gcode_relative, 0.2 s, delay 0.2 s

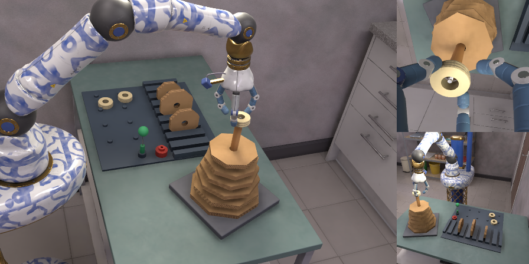R 624 -71 318, 6 -10 -99, 51 86 -6, 53, tips 0 -38 146, 25 14 145, -31 19 147. Base. Camera 43 -947 1091, 37 68 -63, 91 -39 11

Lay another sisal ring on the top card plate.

G91 G1 X-0.1 Y-0.4 Z-18.4 A-5.1 B-2.3 C0.1 S38.0
